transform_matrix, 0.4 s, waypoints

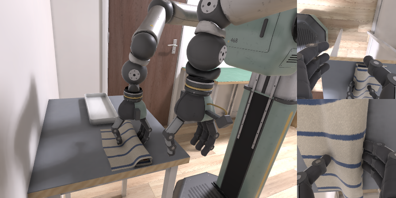R 579 24 23, -1 0 -100, -100 0 1, 57, tips 0 -38 145, 23 37 147, 0 36 146, -23 36 147. L 500 224 115, 0 0 -100, 100 1 0, 63, tips 0 41 145, 23 -39 147, 0 -39 147, -23 -40 147. Base. Camera 751 528 380, -38 -85 -36, -92 37 9
right matrix: 0.002 -1.000 -0.006 0.579 -1.000 -0.002 -0.003 0.024 0.003 0.006 -1.000 0.023; gripper: 0.057; thumb: 0.000 -0.038 0.145; index: 0.023 0.037 0.147; middle: 0.000 0.036 0.146; ring: -0.023 0.036 0.147
left matrix: -0.010 1.000 0.002 0.500 1.000 0.010 -0.002 0.224 -0.002 0.002 -1.000 0.115; gripper: 0.063; thumb: 0.000 0.041 0.145; index: 0.023 -0.039 0.147; middle: 0.000 -0.039 0.147; ring: -0.023 -0.040 0.147
base: 0.000 0.000 0.000

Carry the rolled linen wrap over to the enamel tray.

right matrix: 0.002 -1.000 -0.003 0.579 -1.000 -0.002 -0.002 0.025 0.002 0.003 -1.000 0.020; gripper: 0.043; thumb: 0.000 -0.031 0.145; index: 0.023 0.029 0.147; middle: 0.000 0.028 0.146; ring: -0.023 0.029 0.147
left matrix: -0.010 1.000 0.001 0.500 1.000 0.010 -0.002 0.224 -0.002 0.000 -1.000 0.115; gripper: 0.064
